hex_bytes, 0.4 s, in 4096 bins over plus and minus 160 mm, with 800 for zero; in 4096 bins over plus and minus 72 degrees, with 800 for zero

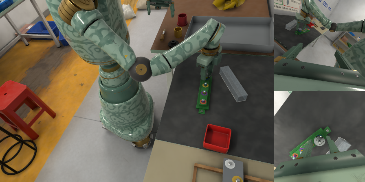R 196 635 621, 0 100 -1, 70 1 72, 47. L 33 483 933, -3 28 -96, -95 -31 -6, 110. Base. Camera 682, -14 74 66, 98 18 0

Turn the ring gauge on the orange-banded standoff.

7F8807805808800D4A937800800800800800800000800800800
